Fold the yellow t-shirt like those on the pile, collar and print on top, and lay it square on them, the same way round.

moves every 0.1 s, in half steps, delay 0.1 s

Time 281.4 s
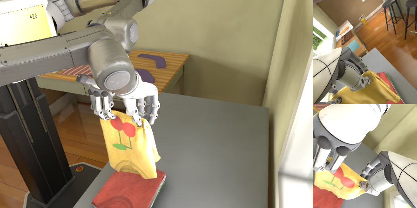C532 R484595383500600500544499590004t517542633i524562635m507563635r489558631e388541343 L459595396500600500544500590004t517458633i524437635m506437635r488441632e483527500

Rt501513495 Lt501486495 B500449500
Rt501513495 Lt501486495 B500457499
Rt501513495 Lt501486495 B500465499
Rt501513495 Lt501486495 B500475500
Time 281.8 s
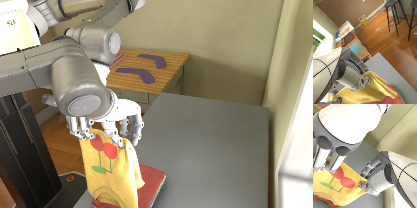C532 R473595361500600501545499590004t517542633i524562635m507563635r489558631e379540323 L448595373500600500544500590004t517458633i524437635m506437635r488441632e473527481

Rt501513495 Lt501486495 B500485500
Rt501513495 Lt501486495
Rt501513495 Lt501486495
Rt501513495 Lt501486495
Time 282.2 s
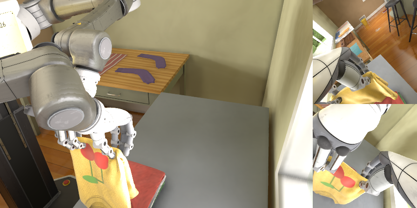C532 R470595354500600501545499589004t517542633i524562635m507563635r489558631e376540317 L445595366500600500544500590004t517458633i524437635m506437635r488441632e470527474

Rt501513495 Lt501486495
Rt501513495 Lt501486495
Rt501513495 Lt501486495
Rt501513495 Lt501486495
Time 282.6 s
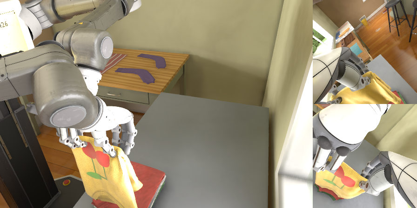C532 R470595355500600500545500590004t517542633i524562635m507563635r489558631e375541317 L445595367500600500544500590004t517458633i524437635m506437635r488441632e470527474

Rt501513495 Lt501486495
Rt501513495 Lt501486495
Rt501513495 Lt501486495
Rt501513495 Lt501486495
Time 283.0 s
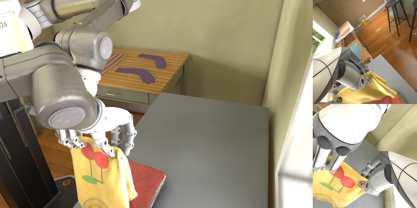C532 R470595354500600500545500589004t517542633i524562635m507563635r489558631e375541317 L445595367500600500544500590004t517458633i524437635m506437635r488441632e470527474

Rt501513495 Lt501486495
Rt501513495 Lt501486495
Rt501513495 Lt501486495
Rt501513495 Lt501486495
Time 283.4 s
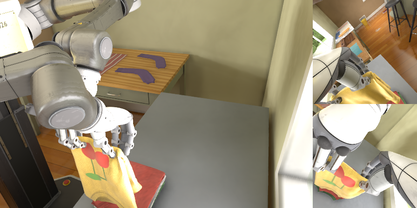C532 R470595354500600500545499589004t517542633i524562635m507563635r489558631e375541317 L445595367500600500544500590004t517458633i524437635m506437635r488441632e470527474

Rt501513495 Lt501486495
Rt501513495 Lt501486495
Rt501513495 Lt501486495
Rt501513495 Lt501486495
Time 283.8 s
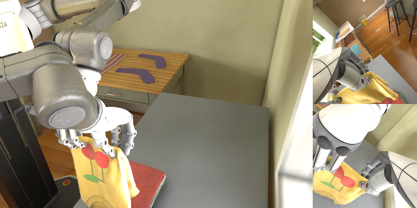C532 R470595354500600500545500589004t517542633i524562635m507563635r489558631e375541317 L445595367500600500544500590004t517458633i524437635m506437635r488441632e470527474

Rt501513495 Lt501486495
Rt501513495 Lt501486495
Rt501513495 Lt501486495
Rt501513495 Lt501486495
